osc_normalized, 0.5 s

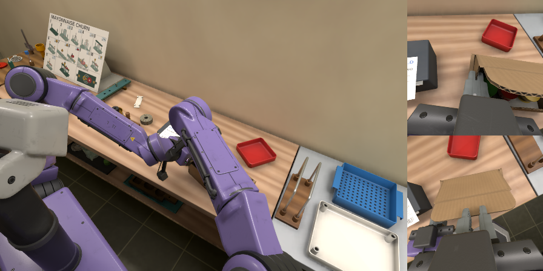R 475 -9 201, 45 -3 -89, -6 -100 0, 18. L 515 90 106, 81 -6 -58, -9 -100 -3, 2. Base. Camera 95 -294 721, 55 48 -69, 70 -71 6

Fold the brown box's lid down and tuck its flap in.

[-0.038, 0.001, -0.054, 0.000, 0.000, 0.000, 0.62, 0.000, 0.000, 0.000, 0.000, 0.000, 0.000, 0.93, 0.000, 0.000, 0.000]
